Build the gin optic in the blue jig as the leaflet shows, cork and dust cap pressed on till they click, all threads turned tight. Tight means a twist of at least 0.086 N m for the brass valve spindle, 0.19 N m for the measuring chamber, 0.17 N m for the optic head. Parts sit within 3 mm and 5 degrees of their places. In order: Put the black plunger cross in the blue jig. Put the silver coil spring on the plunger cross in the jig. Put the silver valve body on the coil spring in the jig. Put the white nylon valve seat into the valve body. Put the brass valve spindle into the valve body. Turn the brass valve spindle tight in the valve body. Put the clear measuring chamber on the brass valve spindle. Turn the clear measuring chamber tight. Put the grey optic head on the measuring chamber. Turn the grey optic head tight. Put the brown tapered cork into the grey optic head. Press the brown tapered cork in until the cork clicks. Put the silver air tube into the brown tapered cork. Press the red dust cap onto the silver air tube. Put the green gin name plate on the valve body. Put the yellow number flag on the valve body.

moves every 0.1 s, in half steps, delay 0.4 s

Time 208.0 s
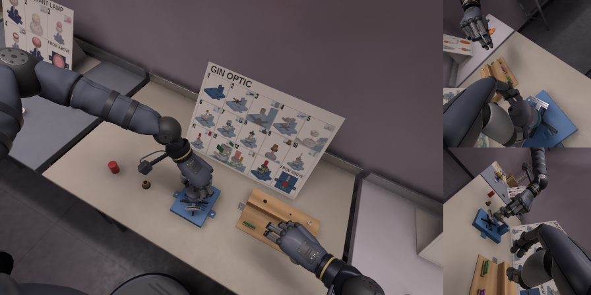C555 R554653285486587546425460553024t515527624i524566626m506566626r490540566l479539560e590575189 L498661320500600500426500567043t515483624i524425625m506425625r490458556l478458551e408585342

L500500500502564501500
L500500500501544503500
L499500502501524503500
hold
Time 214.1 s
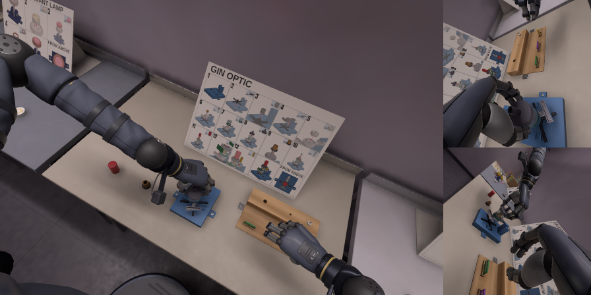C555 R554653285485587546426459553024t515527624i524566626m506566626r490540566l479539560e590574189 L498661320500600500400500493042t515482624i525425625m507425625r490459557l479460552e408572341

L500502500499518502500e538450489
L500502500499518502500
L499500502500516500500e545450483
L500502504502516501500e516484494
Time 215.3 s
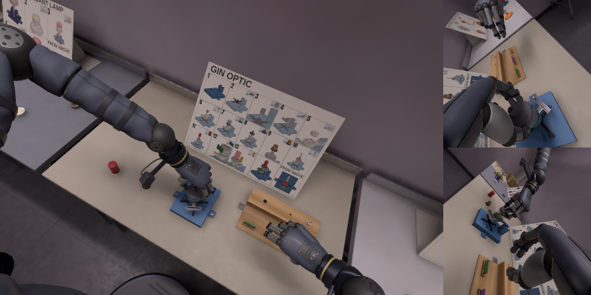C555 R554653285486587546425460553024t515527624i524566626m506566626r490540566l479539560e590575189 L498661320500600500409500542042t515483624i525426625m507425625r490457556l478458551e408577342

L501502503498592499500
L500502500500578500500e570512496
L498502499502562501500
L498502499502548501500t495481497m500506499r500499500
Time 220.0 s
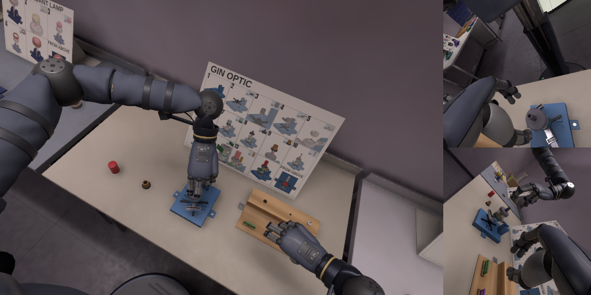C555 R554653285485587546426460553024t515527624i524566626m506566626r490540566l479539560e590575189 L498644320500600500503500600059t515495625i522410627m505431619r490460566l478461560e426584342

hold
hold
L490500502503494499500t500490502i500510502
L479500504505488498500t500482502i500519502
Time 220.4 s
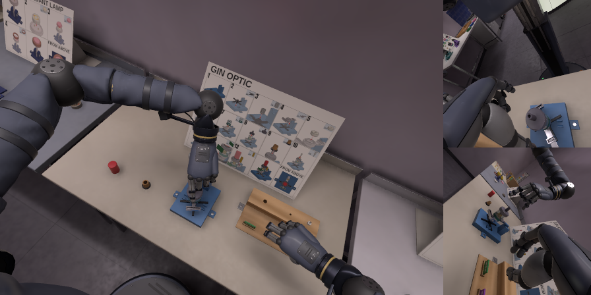C555 R554653285485587546426460553024t515527624i524566626m506566626r490540566l479539560e590575189 L498644320500600500503500600071t515511623i515395624m506456575r490460566l478461560e426584342

L466500507508480497500
L457500507509476495500t500489500i500512500
L450504508511472494500t500490500i500512500
L448508509511468494500t500488500i500512500e412490496
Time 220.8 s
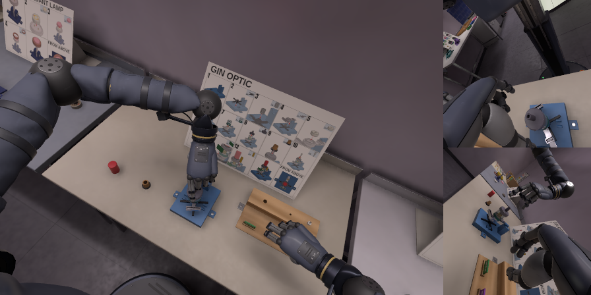C555 R554653285485587546426459553024t515527624i524566626m506566626r490540566l479539560e590575189 L496644321500600502498498600058t515503625i515404625m506456575r490460566l478461560e422584342

L448512509510466492500t500489500i500505500e410490490
L448514509510468492500t500497500i500501500e414492486
L448518508510468492500t500498499i500506499m500500499
L448522508510468492500i500503500
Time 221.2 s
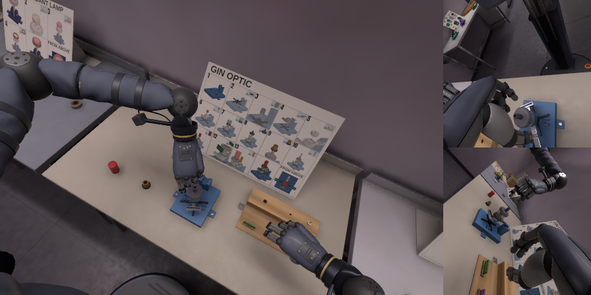C555 R554653285485587546426459553024t515527624i524566626m506566626r490540566l479539560e590575189 L486645323503599510477491597034t515488625i515421625m506456575r490460566l478461560e406582342

L450524508511468490500t500496499i500504499
L452526509509468489500t501489499i501510499m500500498r500500498l501500498
L455528508510468487500t500498500i500502500m500500501r500501500l501500500
L456534506510468487500t500502501i500497501m500500501r500500501
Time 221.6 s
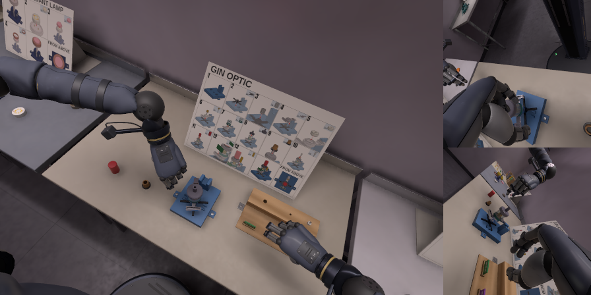C555 R554653285485587546425459553024t515527624i524566626m506566626r490540566l479539560e590575189 L475649325506598519454486588026t515482624i515426625m506456574r490460566l478461560e388582338

L458536505510468487500r500500501l500500501
L460538506510470487500
L464542506509470484500
L467546505509470484500
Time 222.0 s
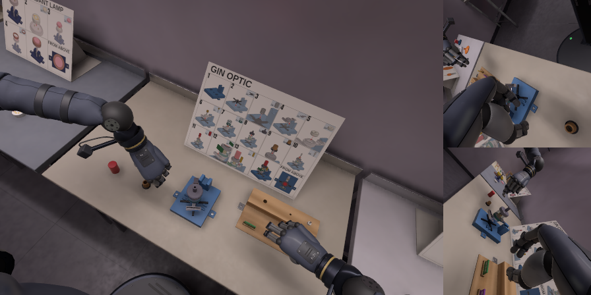C555 R554653285485587546425459553024t515527624i524566626m506566626r490540566l479539560e590575189 L465655327509596528433485573020t515478624i515429625m506456574r490460566l479461559e371585331

L472546505510470483500
L474548504510470483500
L479546502509472484500
L485542500507476485500
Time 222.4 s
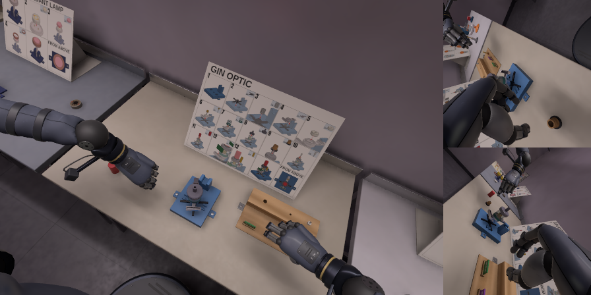C555 R554653285485587546426459553024t515527624i524566626m506566626r490540566l479539560e590575189 L458664329511592537417488554025t515481625i515426626m506456574r490460566l479461560e360589323

L490534502506482487500
L493524501505486489500
L496512500
hold
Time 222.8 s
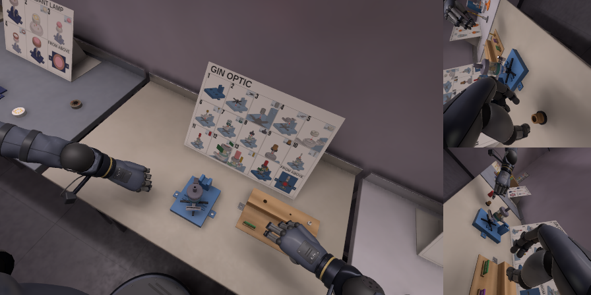C555 R554653285485587546425460553024t515527624i524566626m506566626r490540566l479539560e590575189 L453674330514588545407496536025t515481625i515426626m506456574r490460566l479461560e355593318

hold
hold
L503512508
L504524515
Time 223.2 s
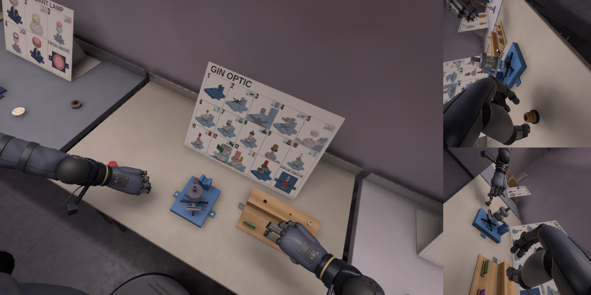C555 R554653285485587546425460553024t515527624i524566626m506566626r490540566l479539560e590575189 L452677330515587547405500530025t515481625i515426626m506456574r490460566l479461560e354595316

L504532520
L504532520
L504528515
L504520511
L502510505
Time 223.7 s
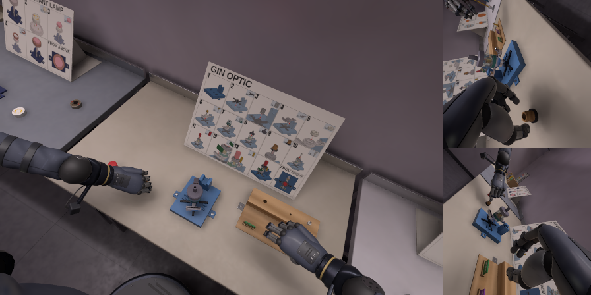C555 R554653285485587546425460553024t515527624i524566626m506566626r490540566l479539560e590575189 L453681332515587548405500530025t515481625i515426626m506456574r490460566l479461560e356597318

hold
hold
Lt500493500i500505500
L503498499
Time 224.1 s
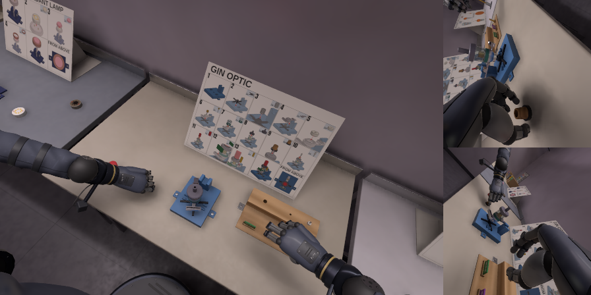C555 R554653285485587546425460553024t515527624i524566626m506566626r490540566l479539560e590575189 L454686335515587548405500530025t515481625i515426626m506456574r490460566l479461560e358599319

Lt500493500i500506500
Lt500494500i500506500
Lt500495500i500506500
Lt500495500i500506500
Lt500495500i500506500
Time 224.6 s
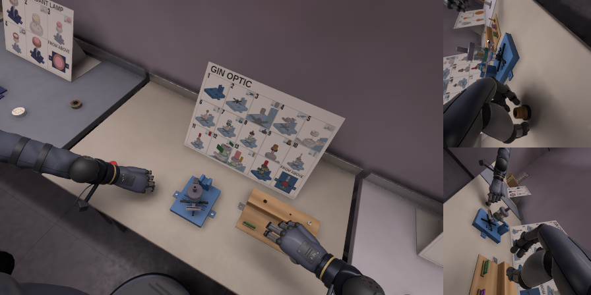C555 R554653285485587546425460553024t515527624i524566626m506566626r490540566l479539560e590575189 L454686335515587548405500530017t515475625i516430626m506456574r490460566l479461560e358599320

Lt500499499i500502499
Lt500492497i501508497m500500499r500500499l500500499
Lt501484495i502515495m500500497r500500497l500500497
Lt502479493i503520493l501500497
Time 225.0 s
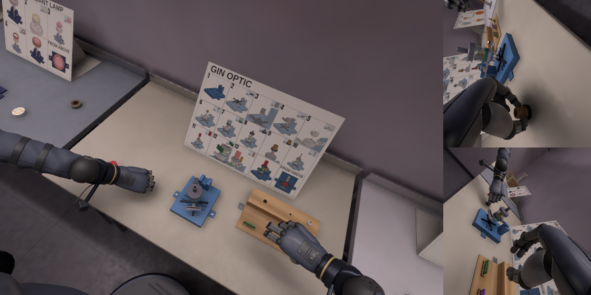C555 R554653285485587546425460553024t515527624i524566626m506566626r490540566l479539560e590575189 L454686335515587548405500530009t515470625i516436626m506456574r490460566l479461560e358599320

Lm500500497r500500497
Lm500500497r500500497l501499498
L500496500m500500497l501499498
L501482498m500500497r500500497l500500498
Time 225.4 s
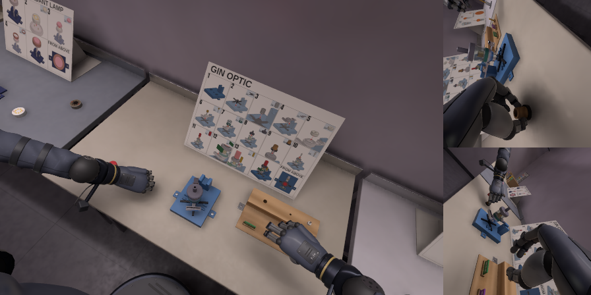C555 R554653285485587546425460553024t515527624i524566626m506566626r490540566l479539560e590575189 L454686335515587548405500530006t515468624i516438625m506456572r490460564l478461558e358599320

L503464499500498500500m500500497r500500497l500500498
L508444497500496500500
L514428493500494500500m500500497r500499497l500499498e496468500
L526418490500494500500e498474504
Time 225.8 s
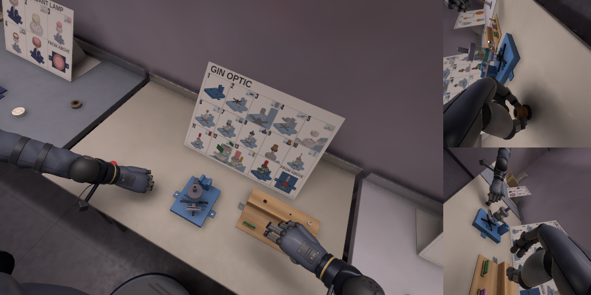C555 R554653285485587546425460553024t515527624i524566626m506566626r490540566l479539560e590575189 L454684335515587548405500530006t515468624i515438625m506456569r490460561l479460555e358598319

L538414489500492500500m500500497l500499498e508484510
L550418481499492502500e526494525
L561424477500492500500m500499498r500499499l500499499e546494540
L571436475500494500500
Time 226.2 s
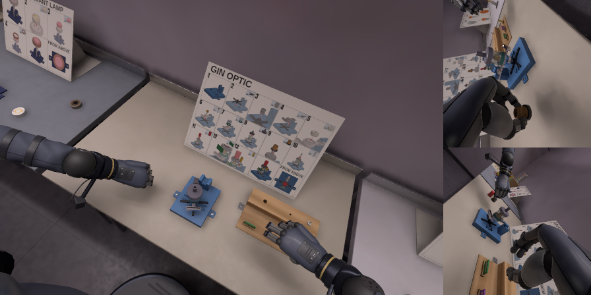C555 R554653285485587546425460553024t515527624i524566626m506566626r490540566l479539560e590575189 L458670334513587548403500526006t515468624i515438625m506456565r490459557l478459552e356593319

L580446472500492500500
L586460469500492500500r499498499
L589470468502492501500
L586482470502494501500
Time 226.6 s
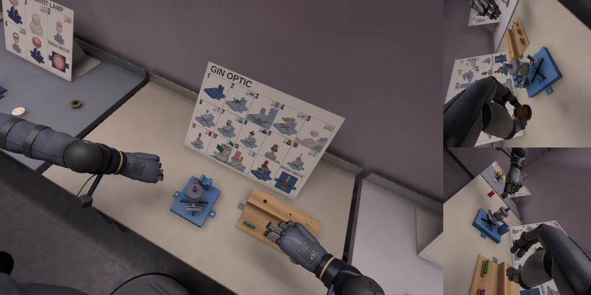C555 R554653285486587546425460553024t515527624i524566626m506566626r490540566l479539560e590575189 L470654329510587549402500521006t515468624i515438625m506455563r490458556l478458551e365592327

L576490473501494498500e604510531
L558500478e584506518
L542504484501496498500
L521504492500498500500
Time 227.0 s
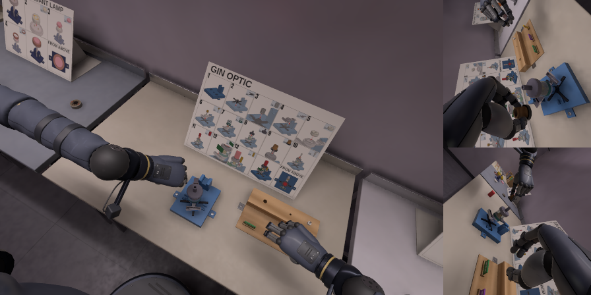C555 R554653285485587546425460553024t515527624i524566626m506566626r490540566l479539560e590575189 L488647323507587549401499515006t515468624i515438625m506455563r490457556l478458551e389594338

L506502496
L500500500
hold
hold
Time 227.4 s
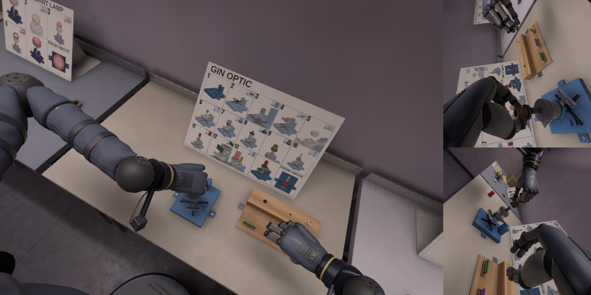C555 R554653285485587546426460553024t515527624i524566626m506566626r490540566l479539560e590575189 L498647319506587550401500512006t515468624i515438625m506455563r490457556l478458551e403596341

L499504502501500498500
L497508503500500496500
L497510503
L497510501
L500510500501500498500
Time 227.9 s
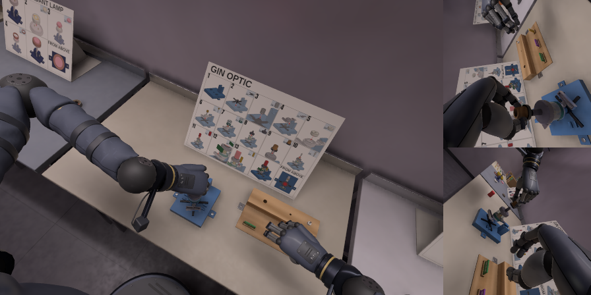C555 R554653285485587546425460553024t515527624i524566626m506566626r490540566l479539560e590575189 L498647319506587550401500513006t515468624i515438625m506455563r490457556l478458551e403596341

L500510500
L500510500
L500510500
L500510500
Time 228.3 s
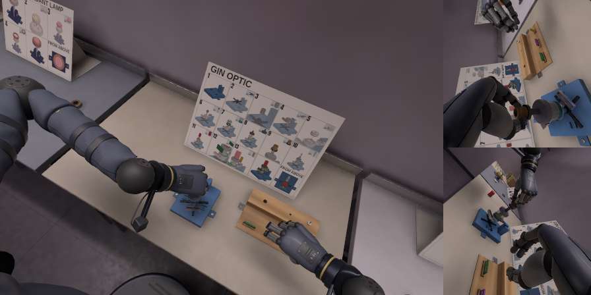C555 R554653285485587546425460553024t515527624i524566626m506566626r490540566l479539560e590575189 L497650320508586550401502513006t515468624i515438625m506455563r490457556l478458551e401598341

L500510500
L500510500
L500510500
L500510500
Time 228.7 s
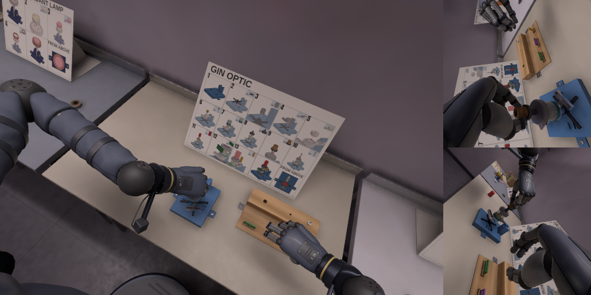C555 R554653285485587546426460553024t515527624i524566626m506566626r490540566l479539560e590575189 L498652320508586550401503512006t515468624i515438625m506455563r490457556l478458551e401600340

L500510500
L500510500
L501508498
hold
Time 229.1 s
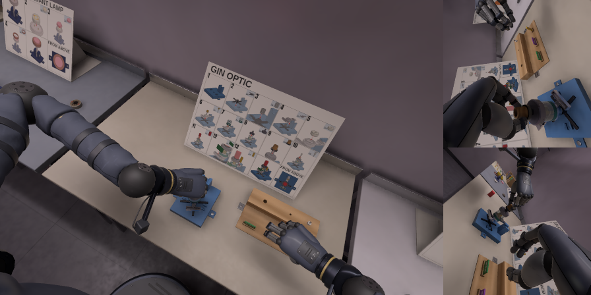C555 R554653285485587546426460553024t515527624i524566626m506566626r490540566l479539560e590575189 L498654320508586550401503512006t515468624i515438625m506455563r490457556l478458551e401601340

L500502500
hold
hold
L500504500
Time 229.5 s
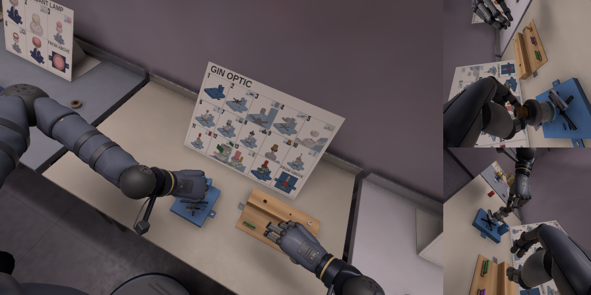C555 R554653285485587546425460553024t515527624i524566626m506566626r490540566l479539560e590575189 L498656320508586550401503512007t515468624i515438625m506455563r490457556l478458551e401602340

L500510500
L498514499
L498516499
L499518502
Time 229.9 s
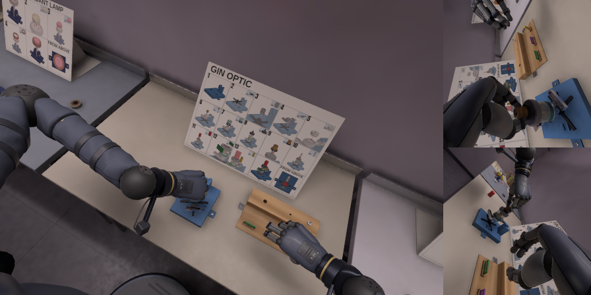C555 R554653285485587546425460553024t515527624i524566626m506566626r490540566l479539560e590575189 L498656320509586550401503512007t515468624i515438625m506455563r490457556l478458551e401602340

L499520502
hold
L499518502
hold
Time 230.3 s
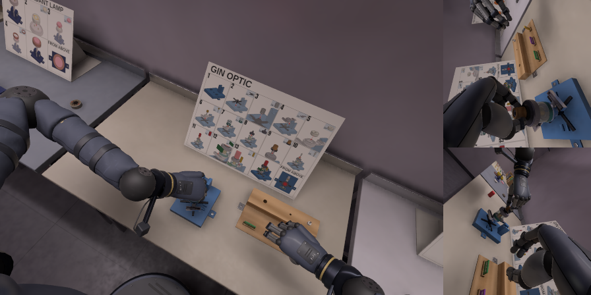C555 R554653285485587546425460553024t515527624i524566626m506566626r490540566l479539560e590575189 L498657319509586550401503513007t513468624i515438625m506455563r490457556l478458551e401603340

hold
L499510502
L499502502t506480493
L499498502
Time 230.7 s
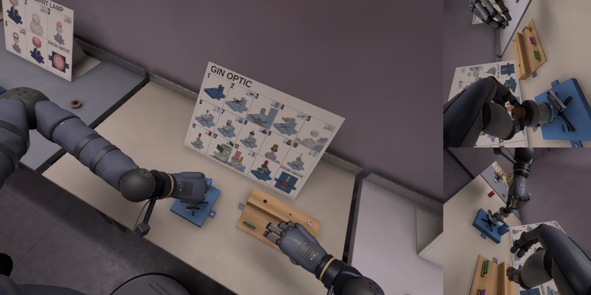C555 R554653285486587546425460553024t515527624i524566626m506566626r490540566l479539560e590575189 L498658319509586551401504513007t512468624i515438625m506455563r490457556l478458551e401604340

L499494502
hold
hold
hold
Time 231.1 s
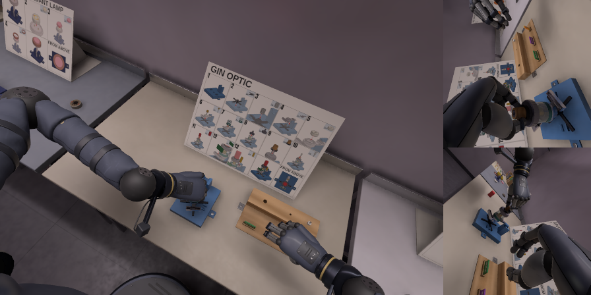C555 R554653285485587546426460553024t515527624i524566626m506566626r490540566l479539560e590575189 L498657319509586550401503512007t514468624i515438625m506455563r490457556l478458551e401603340

hold
Lt502482494i503517494
Lt501492498i501508498
Lt500501500i500499500
